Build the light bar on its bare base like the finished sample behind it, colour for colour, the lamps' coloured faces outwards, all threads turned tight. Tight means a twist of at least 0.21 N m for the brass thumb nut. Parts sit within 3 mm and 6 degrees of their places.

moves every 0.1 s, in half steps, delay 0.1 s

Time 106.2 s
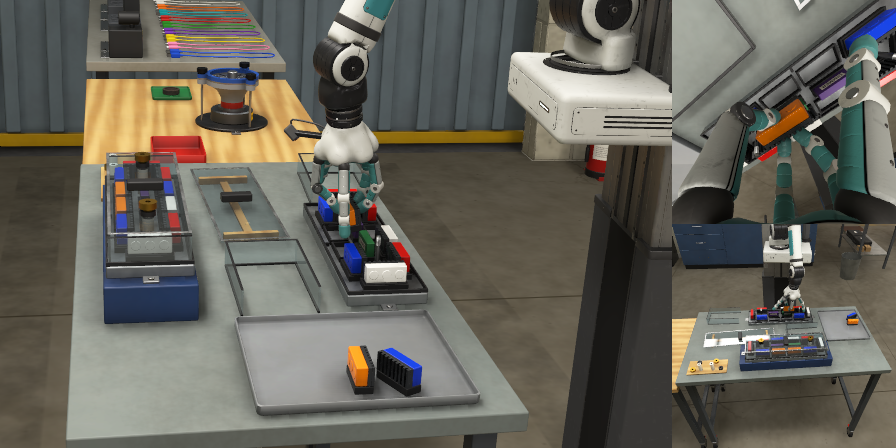C520 R513656694511598515597486519023t500480646i599468640m511516646r489516646l410471645e553506700

R500532506
R501516502
R501504502
Rm495485492r504486493
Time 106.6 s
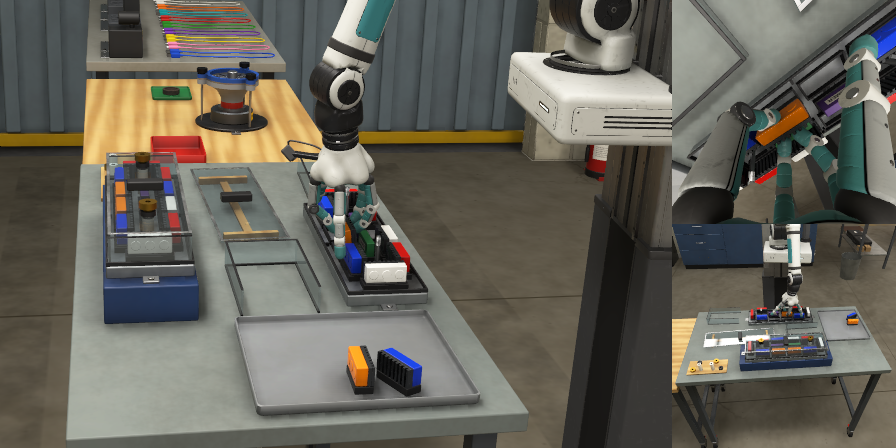C520 R512664696511598516597486518023t500479646i599468640m511516646r489516646l410471645e548511699

hold
hold
R503502501498502501500
R503508501499502503500
R502508499
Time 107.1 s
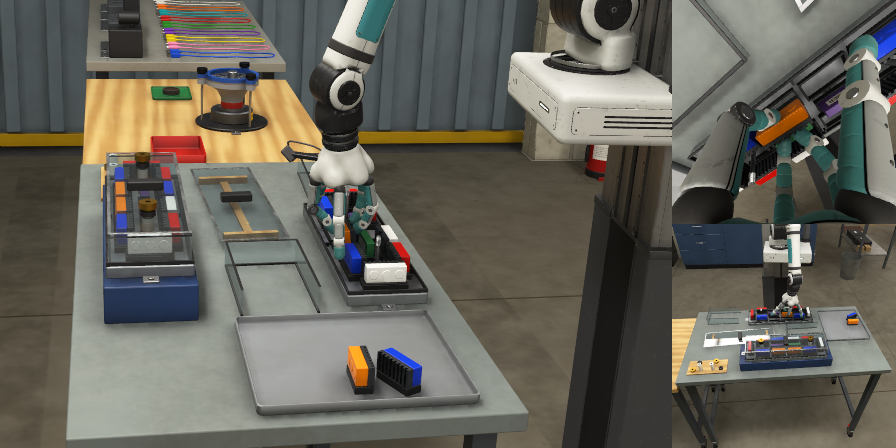C520 R512665695511598515597486518023t500479646i599468640m511516646r489516646l410471645e548511699

R498504496
R496502495499502503500
R502502499493502509500m496485493
R506504504489500515500
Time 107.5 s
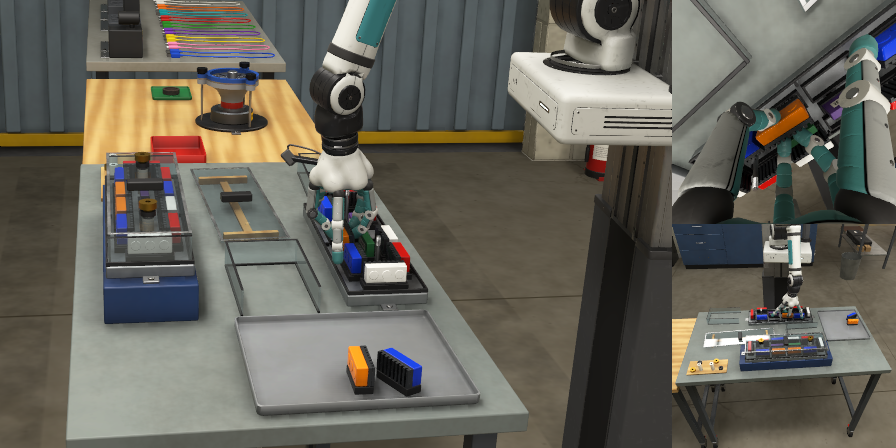C520 R511666695510598515598488517023t500480646i599468640m511516646r489516646l410471645e547512699

R508508508489500515500r503485493
R507508506489500515500
R507506506
R506504504
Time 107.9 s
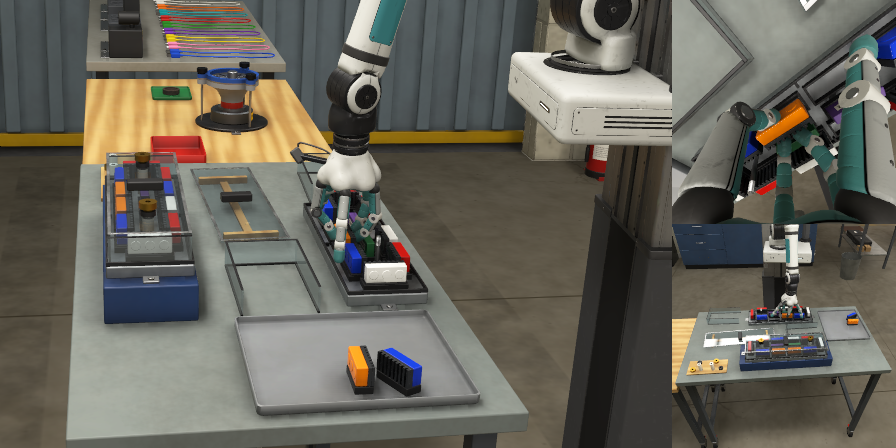C520 R513668695499600508599499517023t500479646i599468640m511515646r489516646l410471645e548510701

R503504503
hold
hold
Rt500515492m496489494r504490495
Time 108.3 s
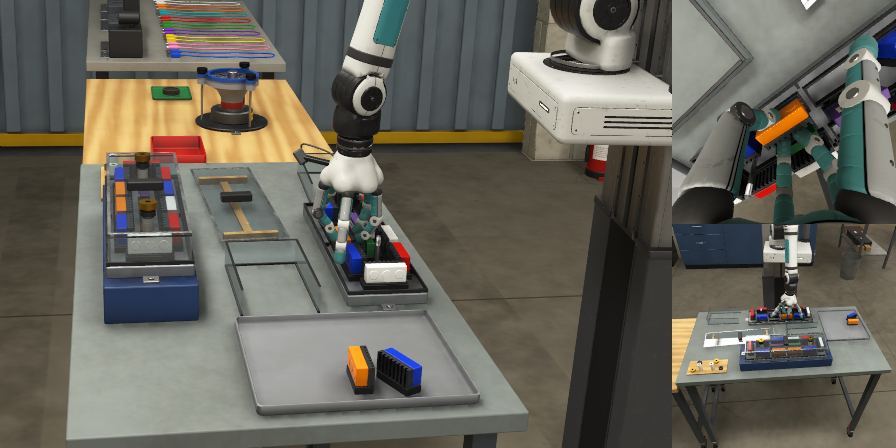C520 R513669696498600507599501517023t500479647i599468640m511515646r489516646l410471645e548510701

Rt500506497m499495498r501496498
Rt500499500m501500500r499500500
R501498502m501501500r499501500
hold
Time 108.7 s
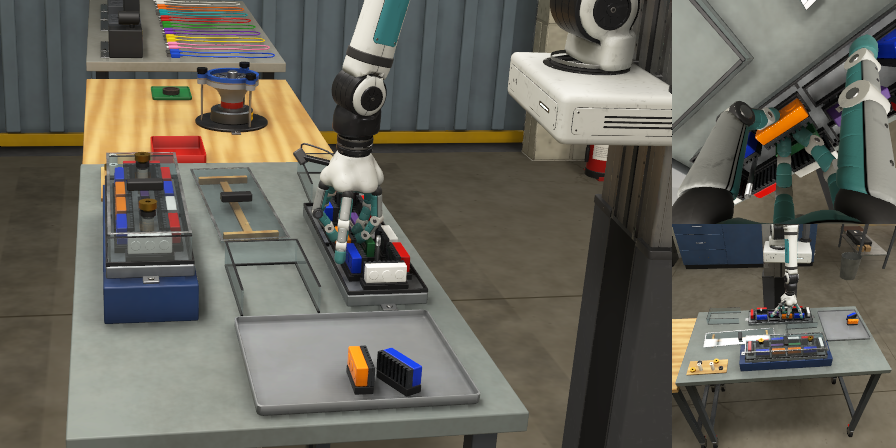C520 R513669696498600507599501517025t500477647i599468640m511516647r489516646l410471645e548510701

R501498502t500500499m501501500r499501500
R501498502t500498499m502502500r498502500
R501496502t500496499i504499497m504505500r495505500l493498497
R501484502t500496500i508497493m503504500r495506500l485495491
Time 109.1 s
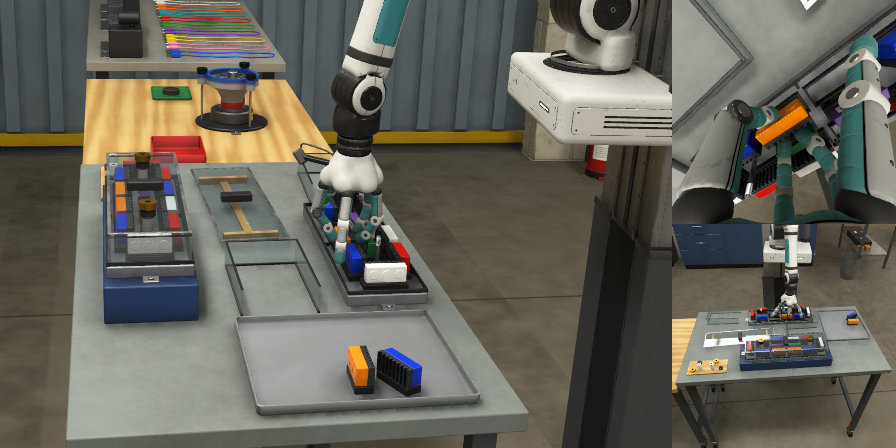C520 R513669696498600507599501517028t500476647i599468640m513517647r488517646l410471645e548510701

R503468497498502501500t500499500m501502500r496504500l486495491
R506456478499514503500t500499500m501502500r498503500l488496492
R509450455499530503500r500501500l490497492
R514456425496548502500i511496491l493498494
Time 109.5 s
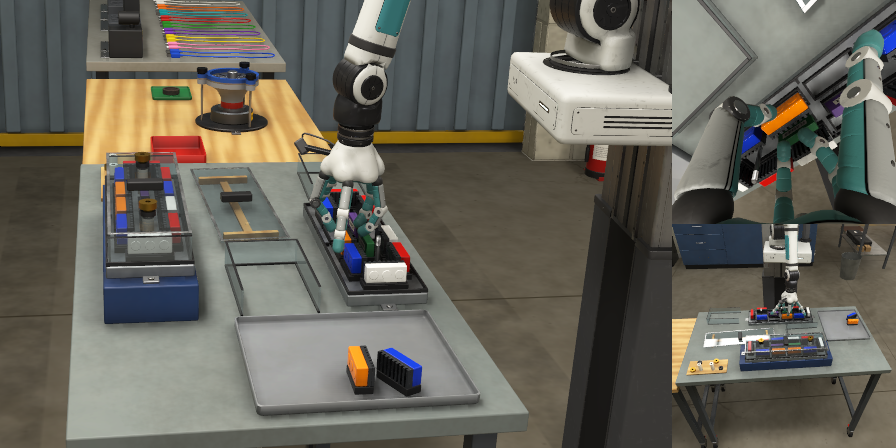C520 R513663694498600507599502513038t500473646i603467638m515521647r483523646l395466636e552506701

R518466403496562502500r500499500
R519478392497570503500l497499497
R520484389495574504500i504499496
R520490389494576502500i503499497
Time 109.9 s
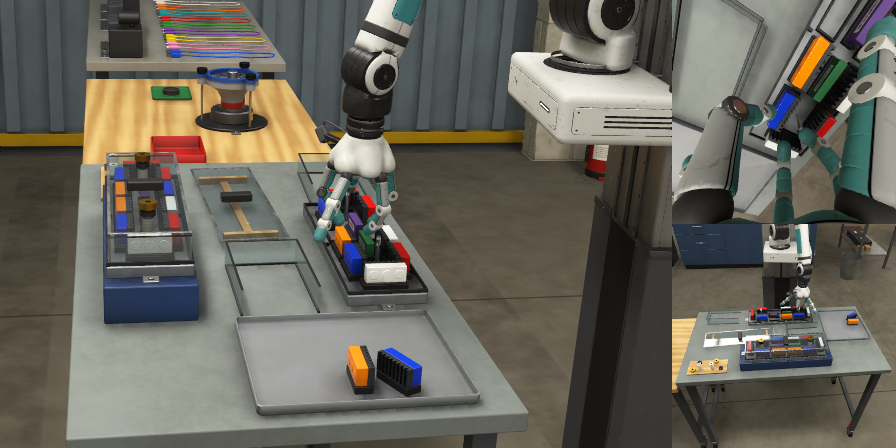C520 R516655674498600506595504470039t500472646i610464631m516522647r483522646l388464630e560503692

R519492392494576502500
R518496395496576502500
R519498396496576502500
R519498396494574502500
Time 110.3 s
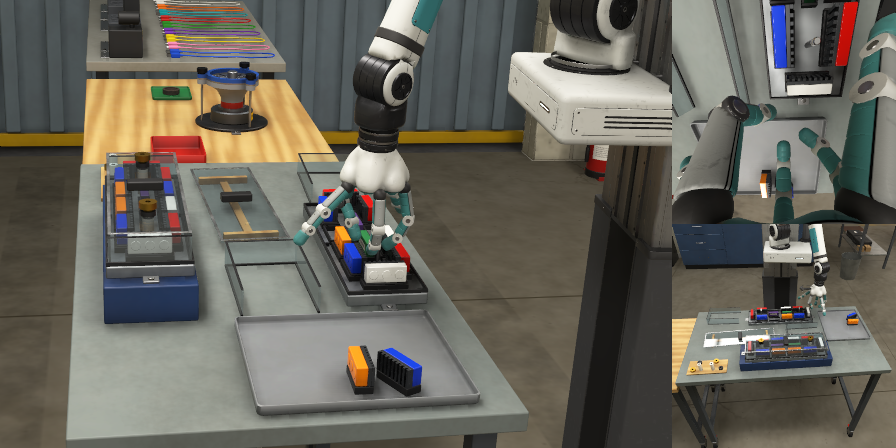C520 R520654650498600505564505424039t500472646i611464631m516522647r483522646l387464629e564505681

R520498398494574502500
R519498401496576502500
R517500402496576500500
R517502402496574500500
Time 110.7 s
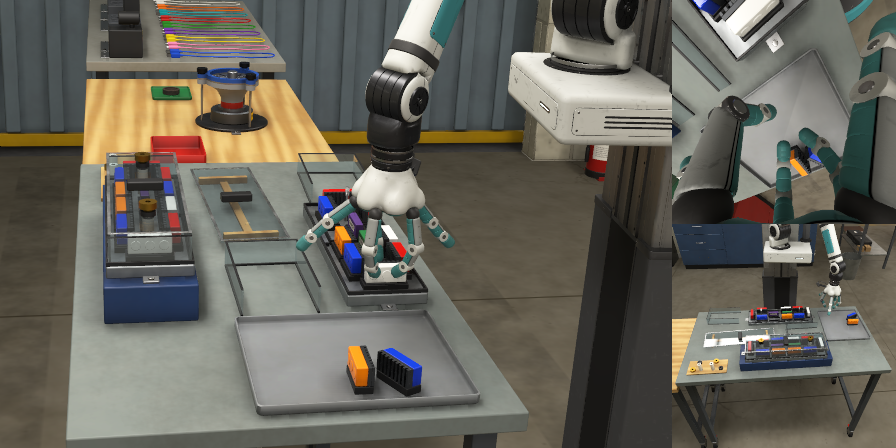C520 R524654627499600503513504401039t500472646i611464631m516522647r483522646l387464629e567510671

R518504403496574502500
R519506405496574502500
R516510411496572502500
R515514418496566500500
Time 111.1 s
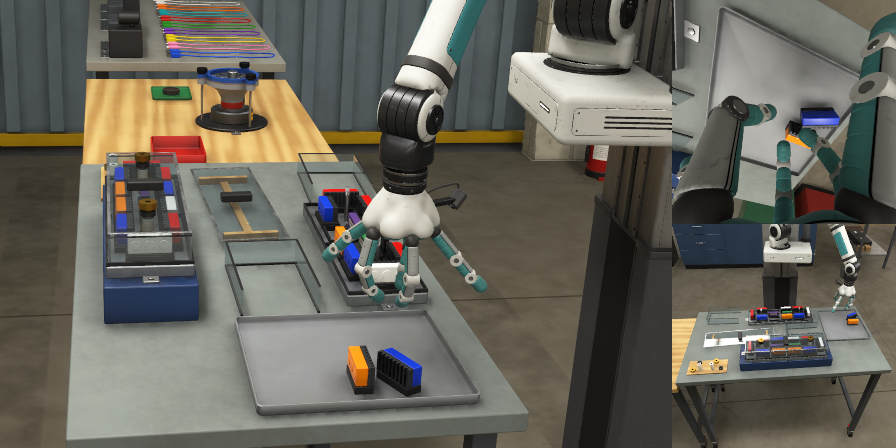C520 R528656603500600502453501412039t500472646i611464631m516522647r483522646l387464629e569520659

R513516429496558500500
R512522445497548499500
R509530459498536501500
R504530479498520501500
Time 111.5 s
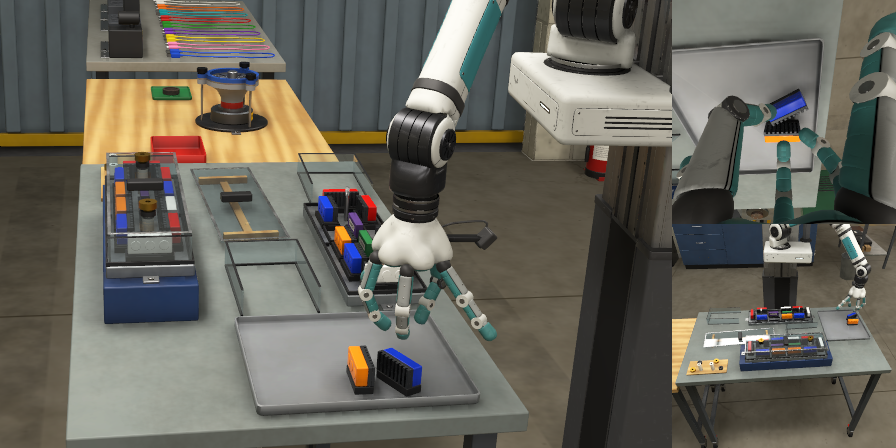C520 R530660589500600501424501435039t500472646i611464631m516522647r483522646l387464629e570527653

R501524493
R501512502
hold
hold
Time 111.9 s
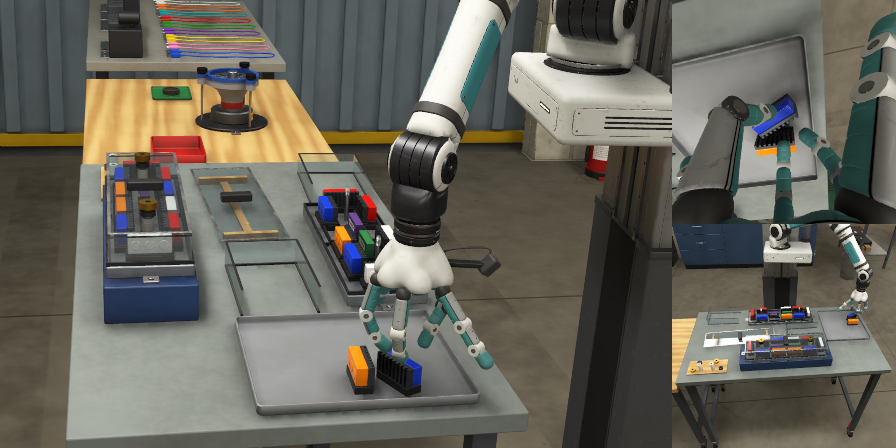C520 R531665586500600500418500442039t500472646i611464631m516522647r483522646l387464629e569533650

hold
R503512501
R503528503
R503532503
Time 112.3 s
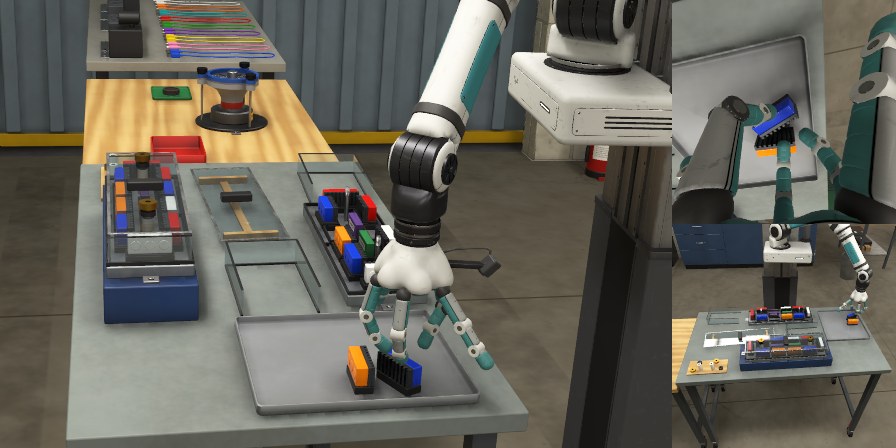C520 R531666586500600500418500442039t500472646i611464631m516522647r483522646l387464629e569533650

R501526502t500501500m499498500r501500500
R501514502t500504500m497496500r503497500
Rt500508500m495493500r505494500
Rt500510500m497496500r506492500
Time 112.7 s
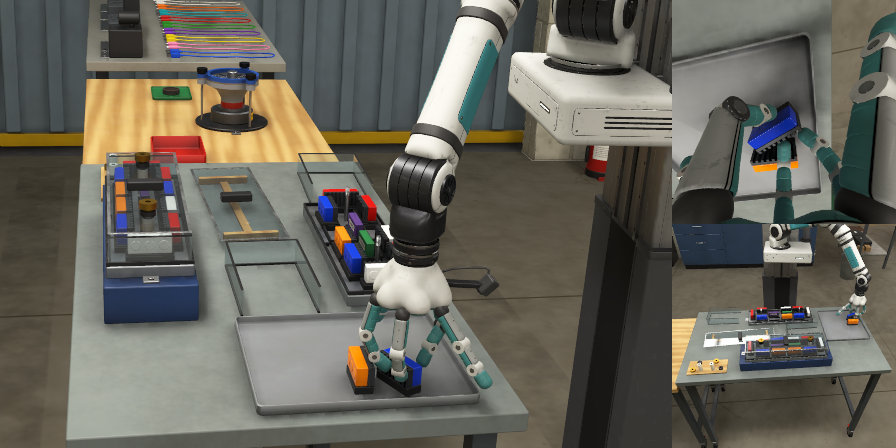C520 R531672586500600500419500442036t500474646i611464631m515521647r484522646l387464629e568537648

Rt500504500m497495500r503496500
Rt500502499i501500499m498497499r501498499
Rt500509495i499501501m494492495r504493496l503501503
Rt500515491i496501503m492488492r507489493l505501505
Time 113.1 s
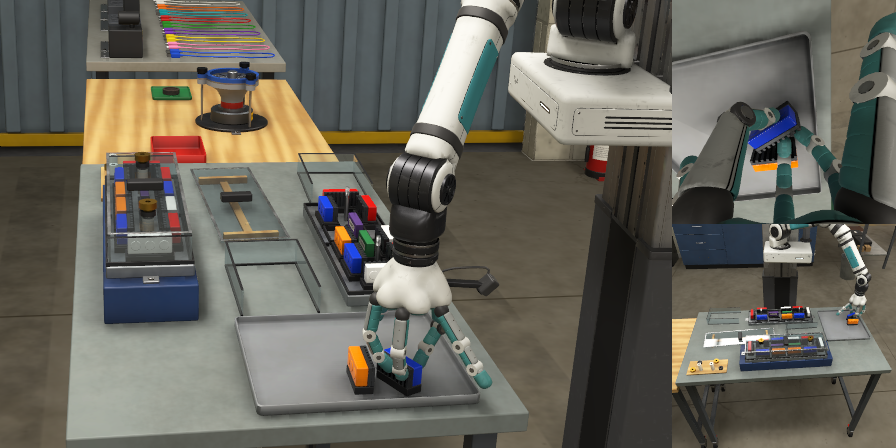C520 R531672586500600500419500442027t500478647i611464631m512517648r488518647l387464629e568537648

R503494503t500517490i494502505m491487491r508488492l506502505
R503480503t500517490i495502504m492486492r508488492l506502505
R502462504i497501503l506502505
R499436509500498500500i498501501r507488493l506502505
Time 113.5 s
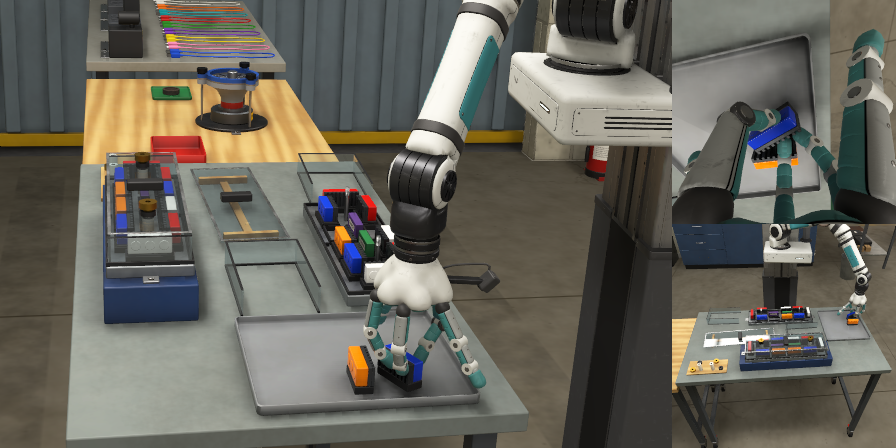C520 R531670586500600500419500442024t500480646i602467639m510516646r489517646l394466635e569536649

R500418522m493486492l506502504
R498406553499500498500i497501502l506502504
R497410586i494502503l505501503
R496426613500500496500r506488493l505502503
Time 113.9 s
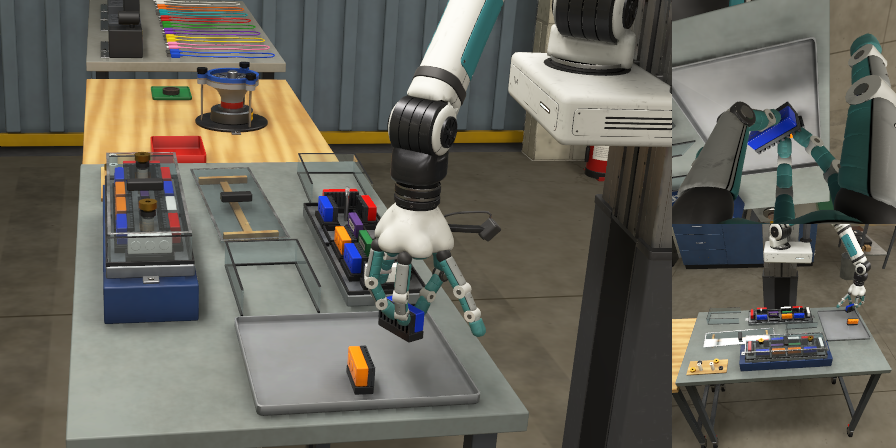C520 R530653594501600499419500442024t500480646i599468640m510516646r489517646l401468640e571523656

R497444627500500496500
R497462636500502496500i495501502m494486492l504501502
R497474640500504496500
R495486641500506496500i496501502l503501501
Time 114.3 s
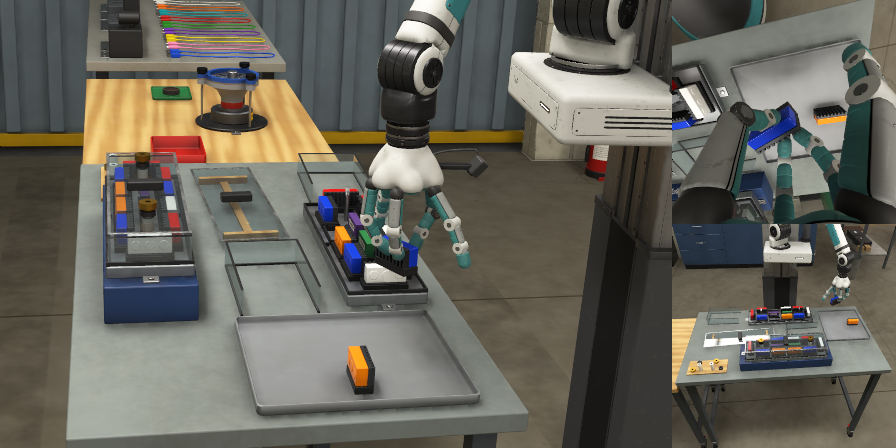C520 R529642625504600498418502443024t500480646i591470644m511516646r489516646l406470643e572503677

R495492641502506495500
R495496641502508495500r506487493l503501501
R497496640500512496500
R497500640502516495500
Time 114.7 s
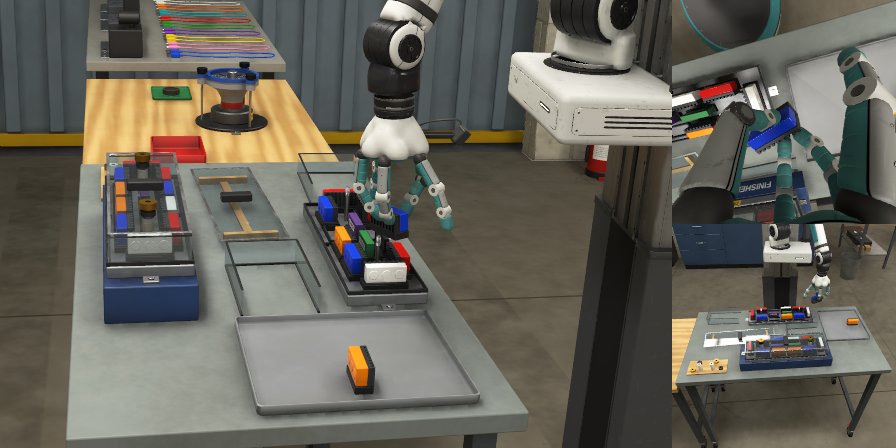C520 R528641651507600498415505447023t500480646i589471645m511516646r489516646l410471644e572497688

R497502640502518495500
R495508641502520495500m495485492r505487493l501500501
R495514641502522495500
R494522639504524494500
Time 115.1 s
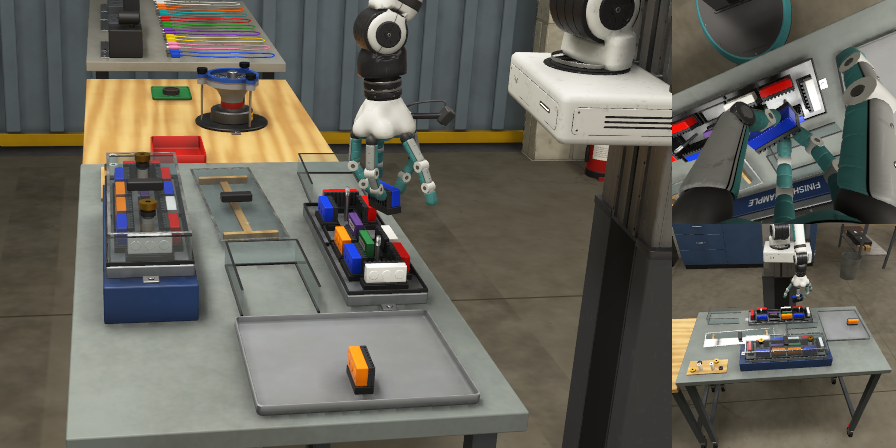C520 R527642681511599497409509459024t500480646i589471645m511516646r489516646l410471645e571493702

R496532634505524496500
R496548619505522496500
R498558598505520496500
R498564566504514498500
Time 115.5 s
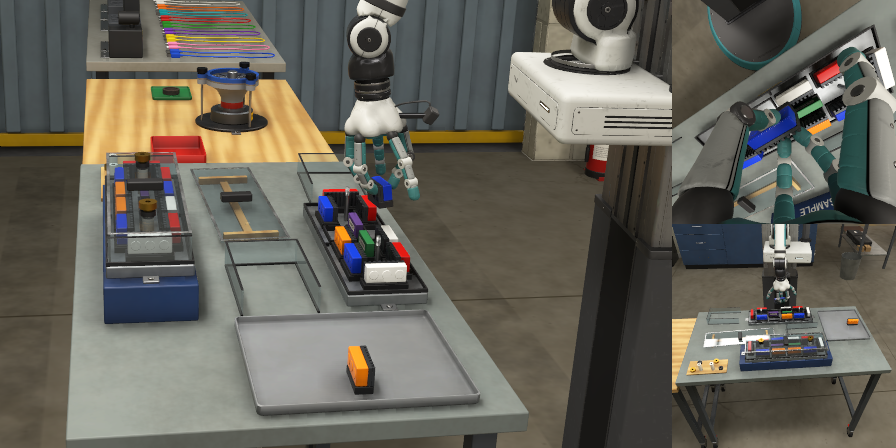C520 R526650708515599496404513475024t500480646i589471645m511516646r489516646l411471645e563496713

R499562539503508501500
R499550518503504501500
R500534506
R501516502
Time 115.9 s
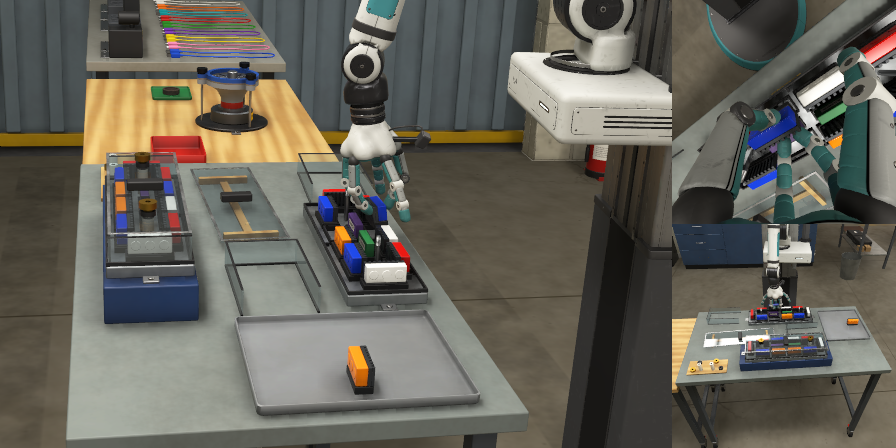C520 R525663715515599496403514481024t500480646i589471645m511516646r489516646l411471645e551505718

hold
hold
hold
R502500499502502499500m496485492r504487493
R503504497
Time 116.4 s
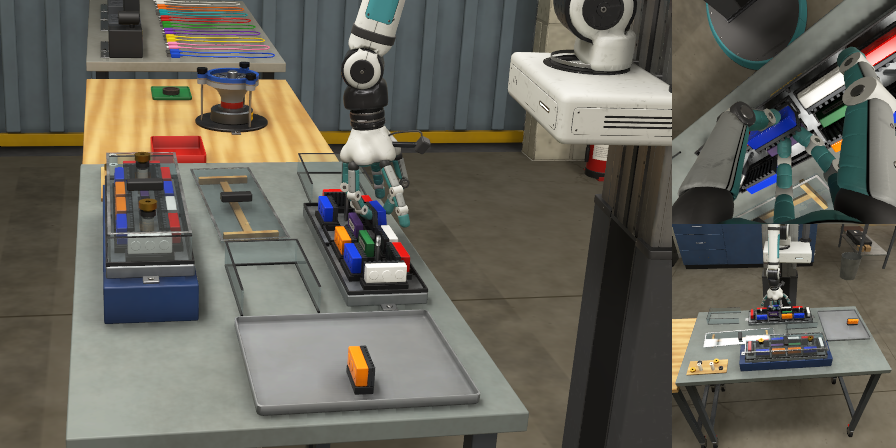C520 R525664715515599497403514481024t500480646i589471645m511516646r489516646l411471645e550506718

R502506499502502499500
R501506502
R497504503
R495504504
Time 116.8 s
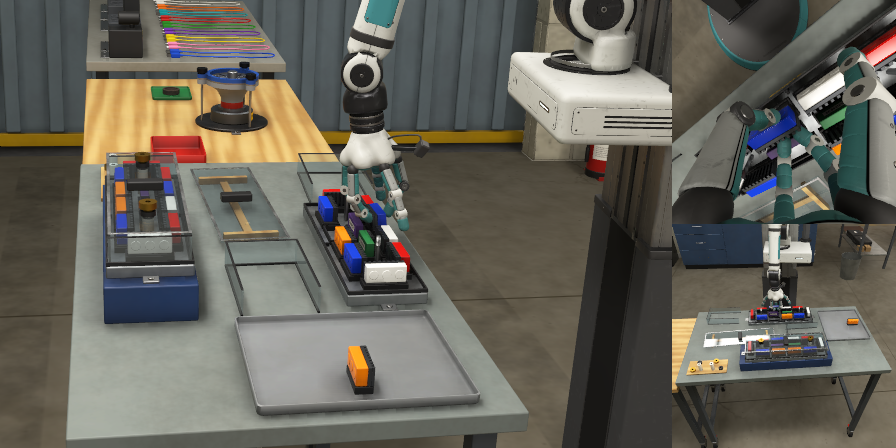C520 R525665715515599498403515483023t500479646i589471645m511515646r489516645l411471645e549507717

R498504505500500506500
R505504502504500516500
R509504501506500519500t500518490m496485493r503487494
R511506500503500518500
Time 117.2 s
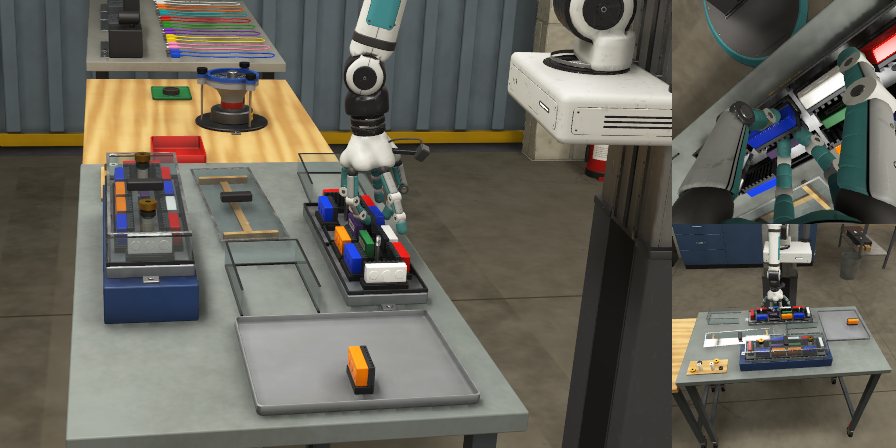C520 R525666715510599499402510483023t500479646i589471645m511515646r489516645l411471645e549507717

R508506499502500514500
R506506500
R506504500
R504502500
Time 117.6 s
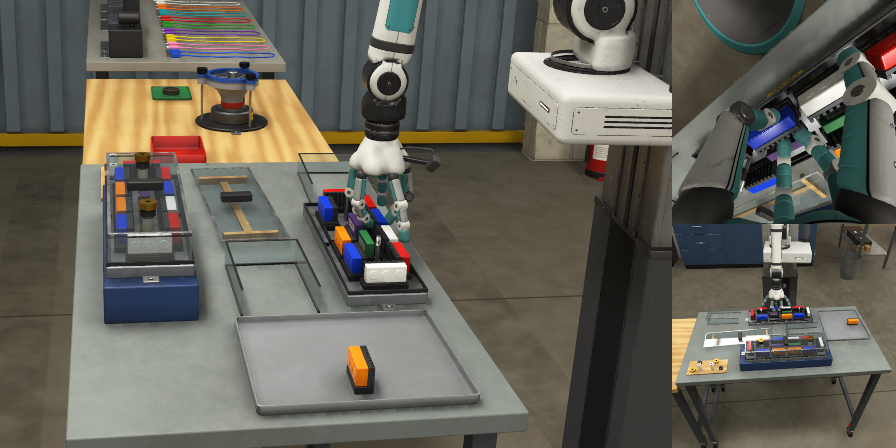C520 R526668715501600501401501483023t500479646i589471645m511515646r489516646l411471645e550506716

hold
hold
Rt500511495m497491496r502492497
R503498501t500502499m500498499r500499499
Rt500499500m501500500r499500500
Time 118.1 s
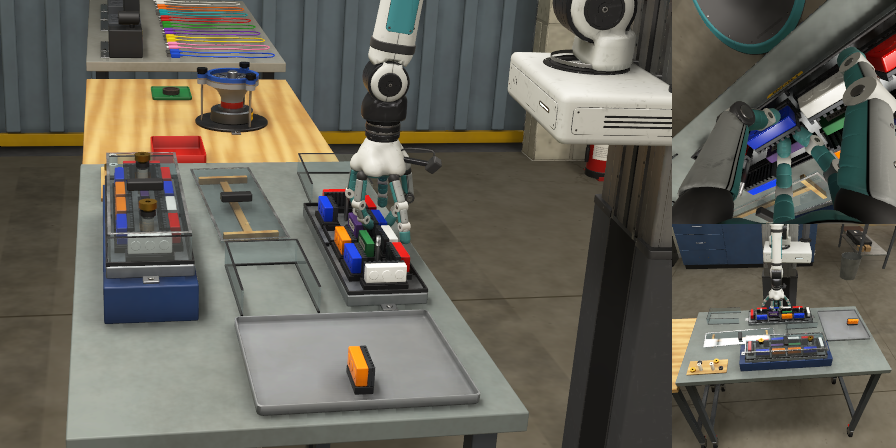C520 R526668715501600501401501483024t500479646i589471645m511516646r488516646l411471645e549507716

Rm501500500
Rt500500499m501500500r499500500
R504498500t500499500m501501500r499501500
Rt500496500m503503500r497503500
R503496503m503503499r497503499
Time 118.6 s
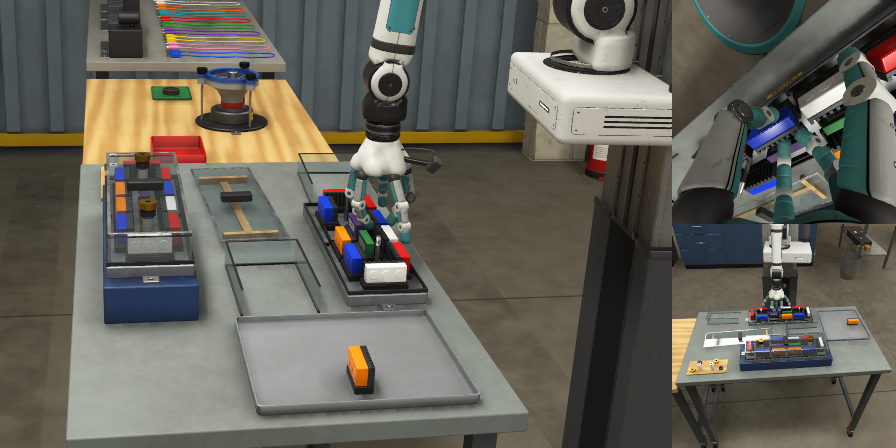C520 R527668715501600501401501483028t500477646i589471645m512517647r487518646l411471645e550506715

R503484501t500499500
R501468497m501500500r500501500
R500456474500496500500t500499500i511497494m502502501r499501501l489497494
R497452447498492501500i513496492r499501501l487496492
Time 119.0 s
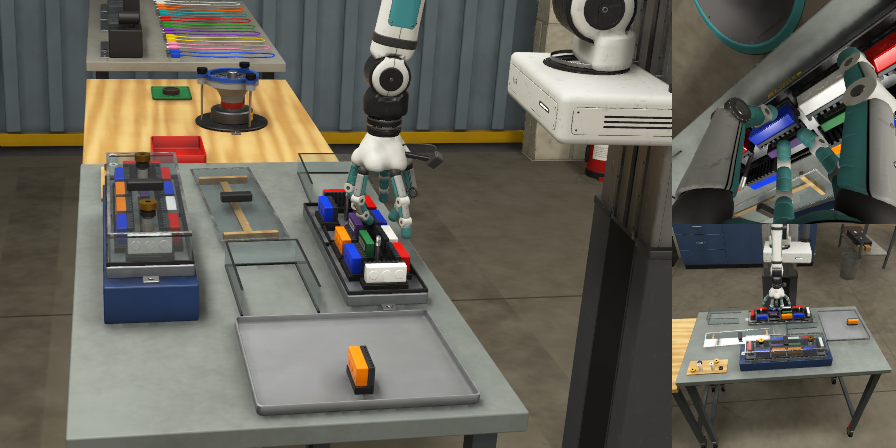C520 R527665714501600501401501483034t500474647i589471645m514520646r485520645l411471645e553504715

R492458414498490501500i513496492r499501501l487496492
R488468390497488499500i511496492l488496491
R488478375497488499500i509497494l489496492
R489486372496490500500i507498494m500501500l492497493
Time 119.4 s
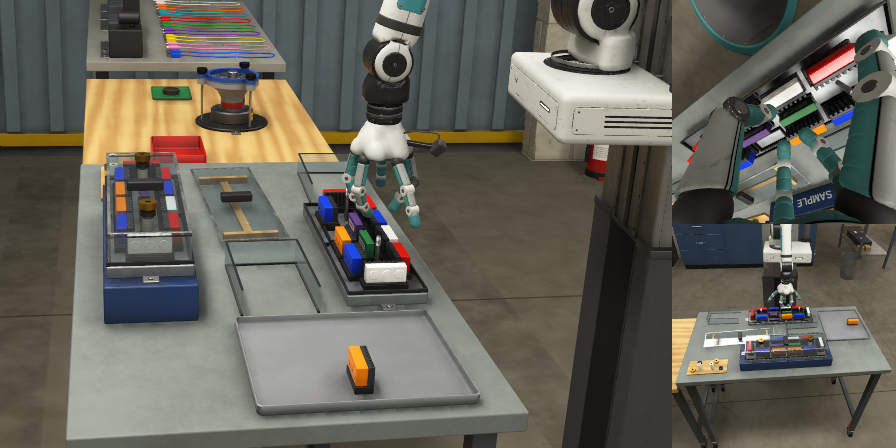C520 R525656697500600501403501476038t500473647i604466636m516521647r484522647l396466636e560499706

R488492370496492500500i505498496
R488494370496494500500
R488496370i504499496l499500499
R488498368496500500500i502500498l499500499
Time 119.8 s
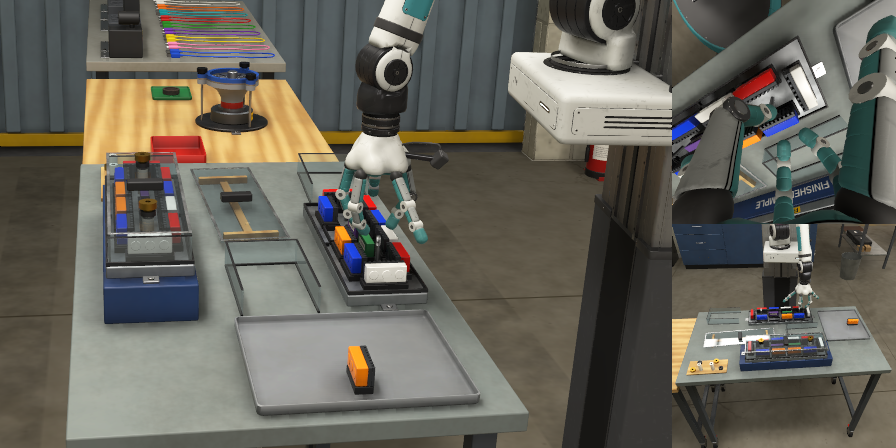C520 R522654669501600499405500470038t500473647i611464631m516522647r484522647l388463630e563501692

R488498368496502500500
R488500370496504500500i503499497
R488502370494506500500
R488502370494508500500
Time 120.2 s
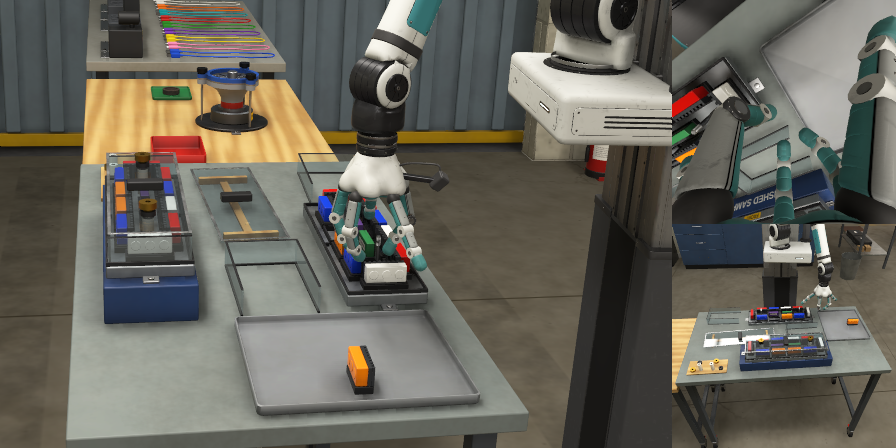C520 R520654640501600498404500471038t500473647i610464632m516522647r484522647l387463629e563507679

R487504371496510500500i502499498
R487510373496510500500
R490516385496510500500
R491518402496510500500
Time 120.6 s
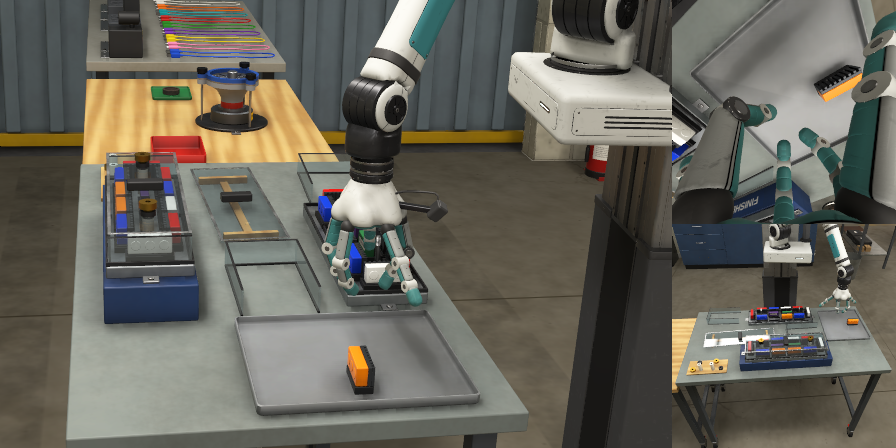C520 R517656611501600495403500478038t500473647i613463629m516522647r484522647l387463629e563518666

R492524425497508499500
R494530446497506499500
R499532472
R501526491
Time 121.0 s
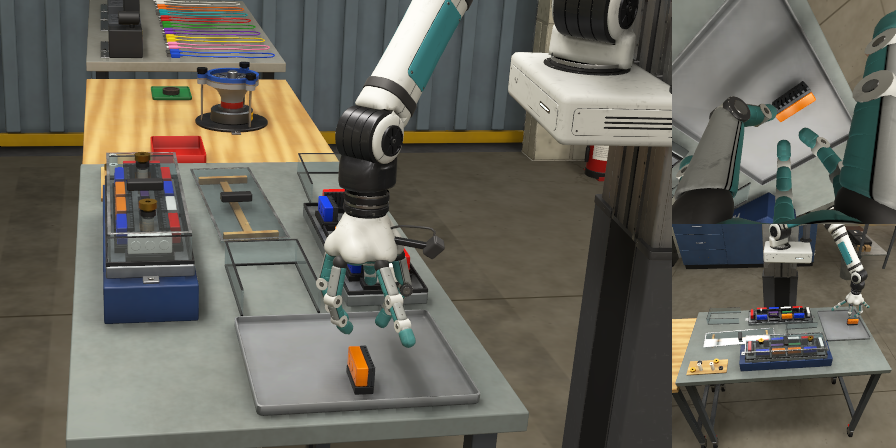C520 R515663592502600494401501484038t500473647i613463629m516522647r484522647l387463629e561532656

R501512502
hold
hold
hold
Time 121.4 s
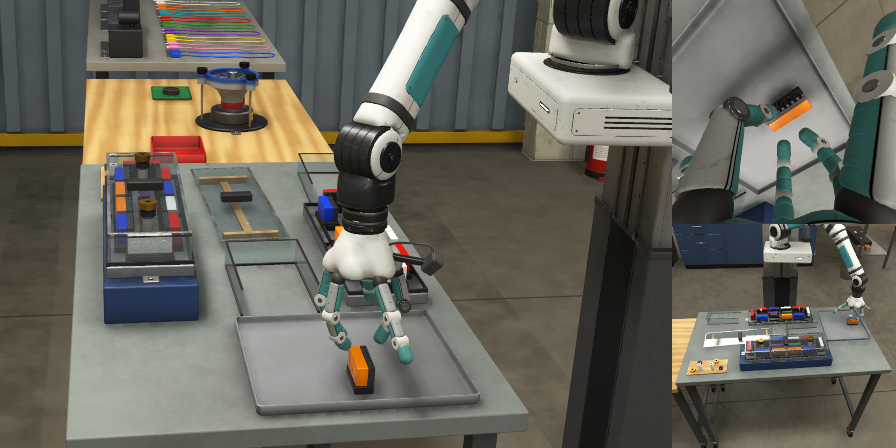C520 R515665592501600493401500484038t500473647i613463629m516522647r484522647l387463629e561534656

R503514503500502500500
R503528503
R503532503
R502526504t500502500m499498500r501499500
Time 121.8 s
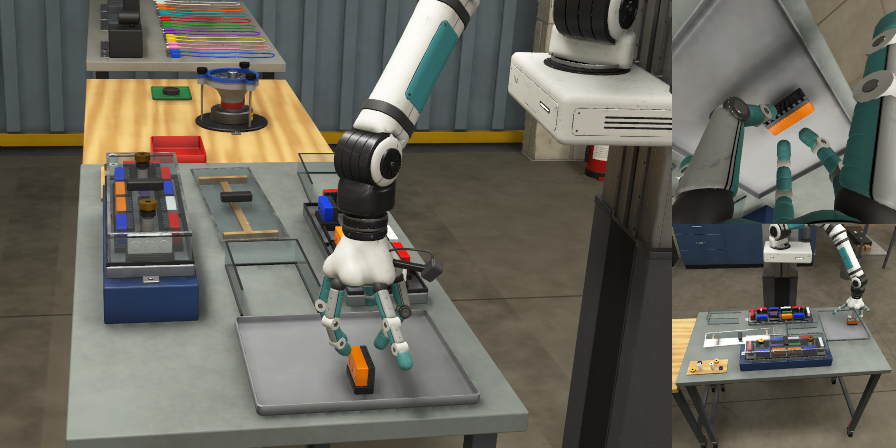C520 R515670592501600494401501485038t500473647i613463629m516522647r484522647l387463629e560537654

R501514502t500505500m497495500r503496500
Rt500508500m495493500r505493500
Rt500505500m497495500r503496500
R503496503t500503500m496495500r504495500
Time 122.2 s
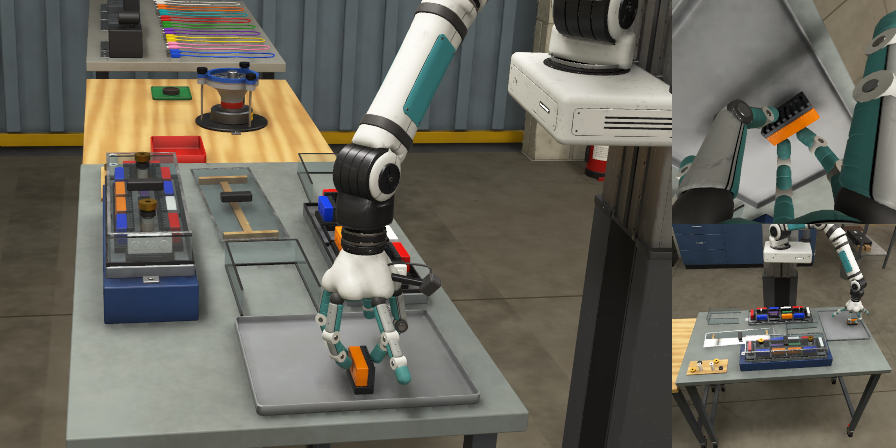C520 R515673592501600494401500485030t500477647i613463629m513518647r486519647l387463629e560539654

Rt500505498i499500501m497496498r503497498l501500501
Rt500511494i497501503m494492494r506492495l503501503
Rt500518490i494502506m492488491r508488492l505502505
R501496502t500518489i492503507m492487491r507488492l506502505
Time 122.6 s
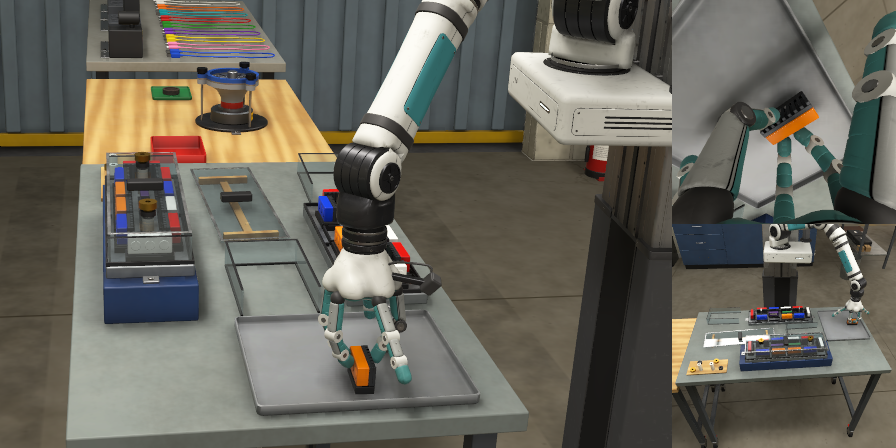C520 R515672592501600493401500485025t500479647i612463630m511517647r489516647l388464630e560538654

R501480502t500518490i493502506r507487492l506502505
R502462504i494502505m493487493l506502505
R502438510i495502504l506502505
R500420522m494486493r506487493l506502504
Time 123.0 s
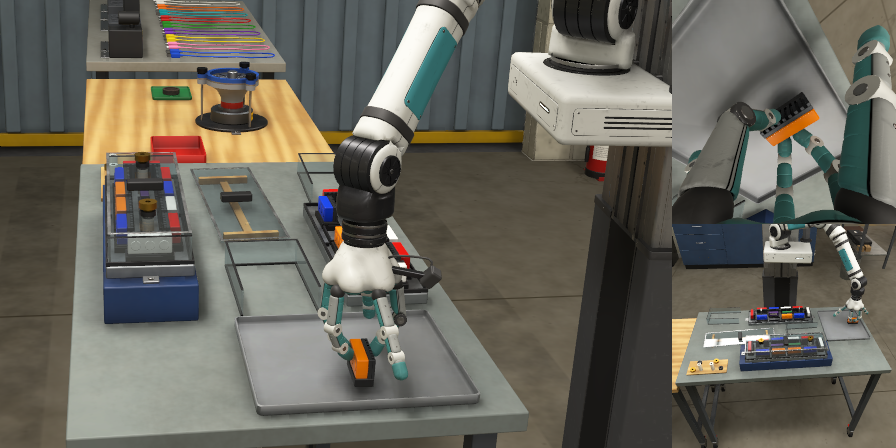C520 R515669592501600493401500485023t500480646i604466637m510516646r490516646l395466636e560536655

R497408549500496500500l506502504
R497410580501492497500i499500501m494486492l506502504
R495424606503492497500l506502503
R494444624503492497500
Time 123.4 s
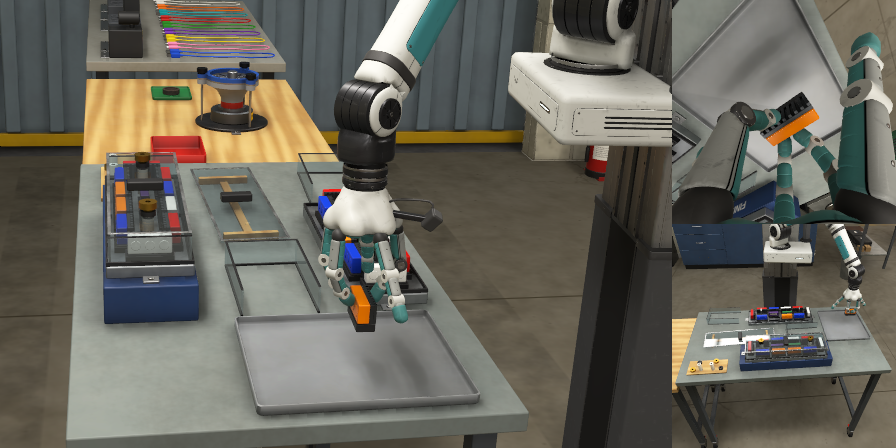C520 R514651602502600493402501482023t500480646i600467640m511516646r490516646l402468641e563520664

R493462633503490497500
R492474636503492497500m494486492r505486492l504501502
R491484638505494496500
R492492640504496494500
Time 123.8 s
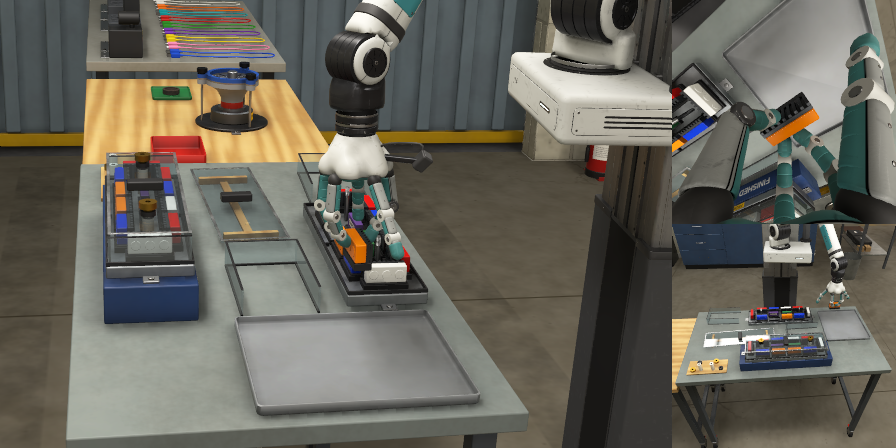C520 R512641633505600495403503476023t500480646i600467640m511516646r489516646l408470644e564504683

R492496640504496494500
R492498640505498496500
R491500638505500496500i499500500m495485492r504486493
R491504638505502496500
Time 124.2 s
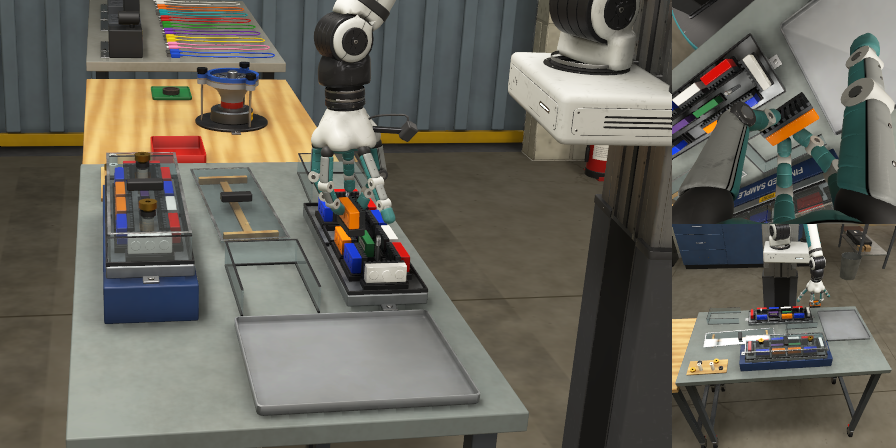C520 R511641659508600497404507474023t500480646i600467640m511516646r489516646l410471645e563500693

R494510639505504496500i498501501
R493514638505506496500i495502503m496485492
R492524636506506498500
R493534631506506498500
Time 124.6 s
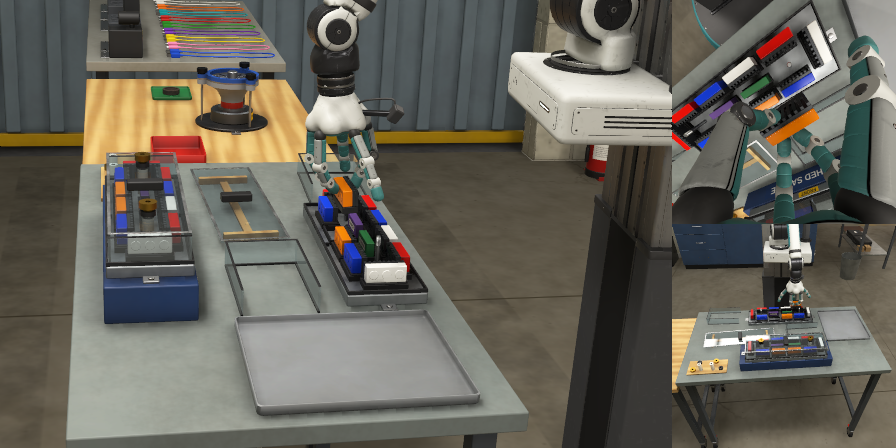C520 R509643688511599499403511476023t500479646i597468641m511516646r489516646l410471645e561499705

R495548615505506496500i497501501
R494560594503506497500
R497564564i497501501
R499562538503502501500i497501501m496485493r503486494
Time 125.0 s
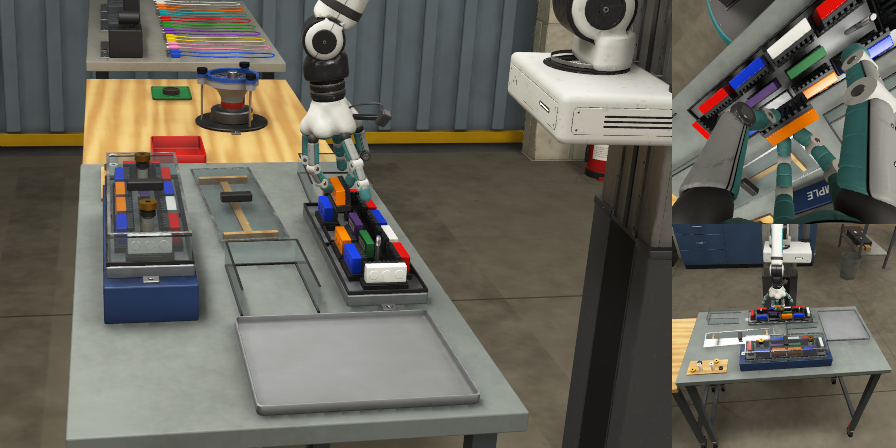C520 R507654714514599500403514481023t500479647i592470644m511516646r489516646l410471645e550506717

R500548515
R500532506
R501516502
hold
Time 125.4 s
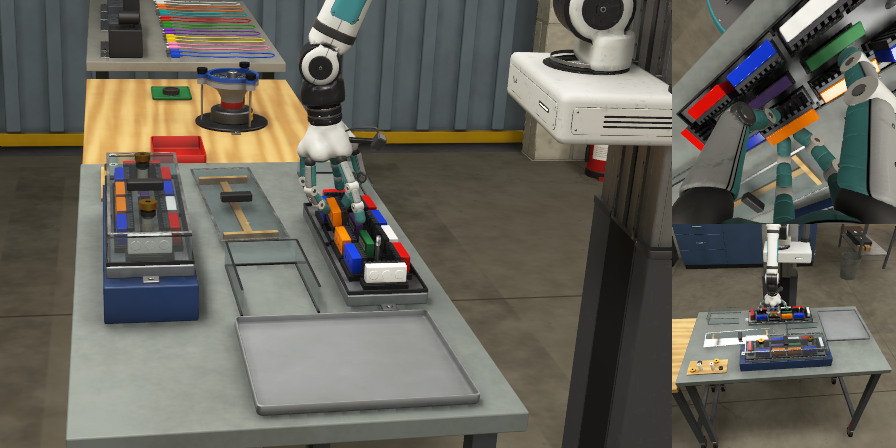C520 R507663718514599501403514482023t500479647i589471645m511516646r489516646l410471645e545511718

hold
hold
R501500502
R501506502
R501508502500498500500m497484492
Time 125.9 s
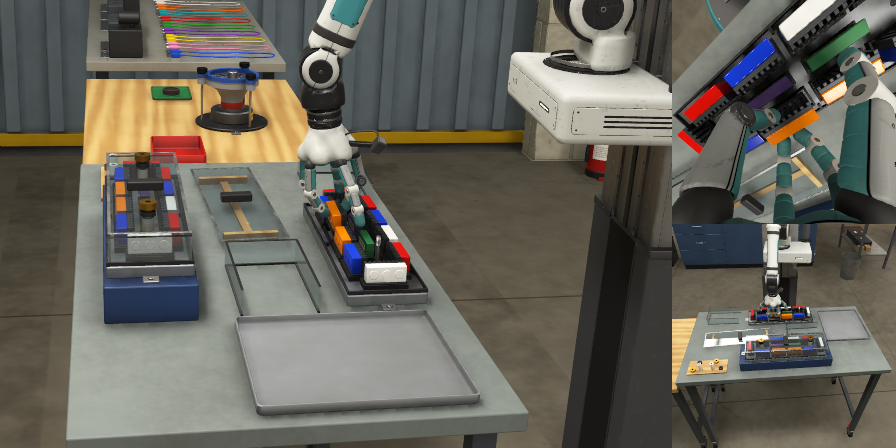C520 R507664718514599502403514482023t500479647i589471645m511516646r489516646l410471645e545511718

R499506498
R495504493r502485492
R498502496497500503500
R504504500492500512500
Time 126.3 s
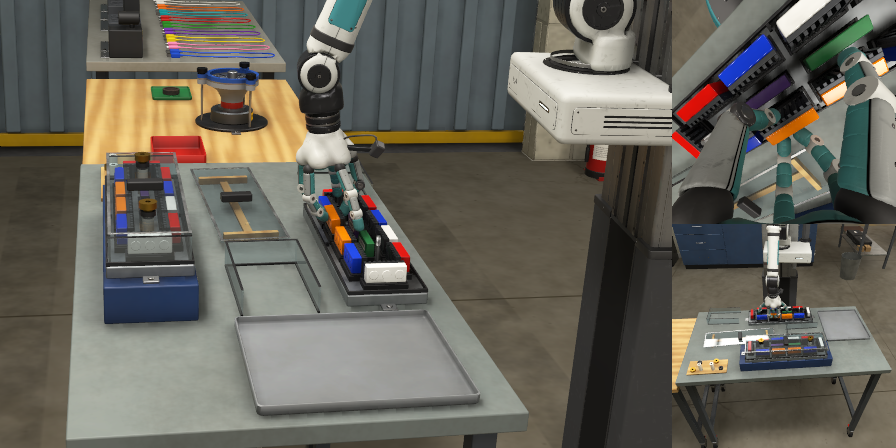C520 R506666717514599502403514481023t500479647i589471645m511515646r489515646l410471645e543513717

R508506503487500516500t500520489m498486493r502487494
R507506506487500516500
R508506508491500515500
R505506507
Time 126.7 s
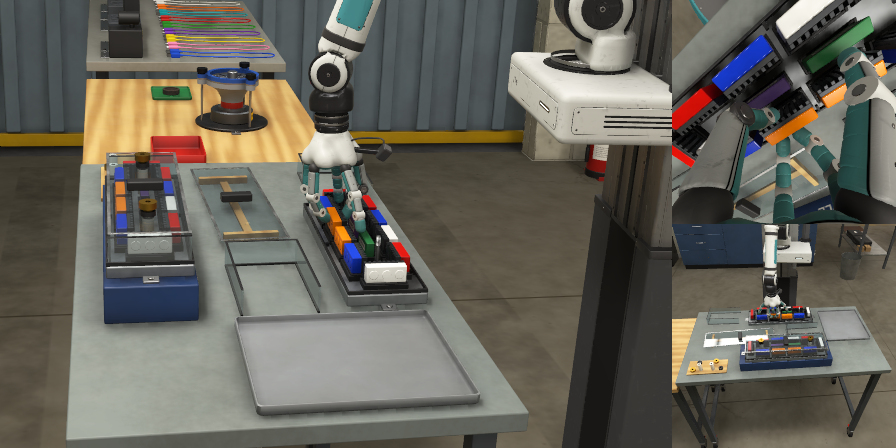C520 R507667717505600495402504480023t500478647i589471645m511514646r489514646l410471645e545511720

R504506505
hold
R503500501
hold
